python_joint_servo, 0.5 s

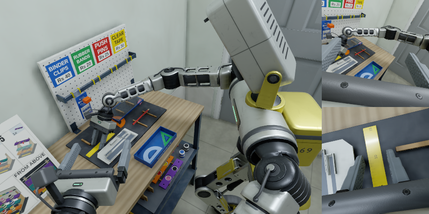R joints 79 17 -87 46 -72 54 -45, 650 -61 24, 27 54 -80, 90 -44 0, 38. L joints 53 45 -6 88 -50 88 -36, 448 222 363, 5 -100 -7, -99 -6 11, 110. Torso joints 334. Base. Camera 265 491 712, 12 -76 -63, -99 -11 -5
right.servo_j([1.371, 0.304, -1.513, 0.798, -1.259, 0.934, -0.790])
right.gripper.move(0.038)
left.servo_j([0.921, 0.777, -0.099, 1.544, -0.877, 1.534, -0.625])
left.gripper.move(0.110)
torso.move(0.334)
base.move(0.000, 0.000, 0.000)

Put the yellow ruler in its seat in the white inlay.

right.servo_j([1.379, 0.309, -1.513, 0.808, -1.259, 0.939, -0.781])
right.gripper.move(0.019)
